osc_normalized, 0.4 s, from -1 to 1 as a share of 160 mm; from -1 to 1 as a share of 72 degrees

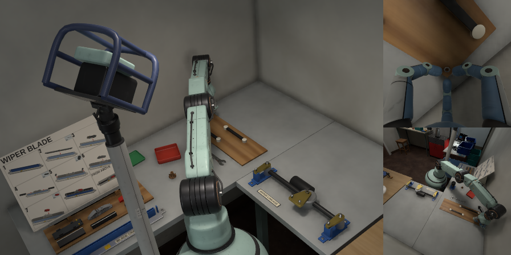R 610 -299 28, 0 0 -100, 94 33 0, 23, tips 0 -19 133, 17 10 133, -16 10 133. Base. Camera -1026 301 1227, 77 -24 -59, -39 -91 -13

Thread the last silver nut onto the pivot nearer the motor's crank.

[0.000, 0.000, -0.125, 0.001, -0.001, 0.002, 0.69, 0.000, 0.000, 0.000, 0.000, 0.000, 0.000, 0.000, 0.000, 0.000, 0.000, 0.000, 0.000]
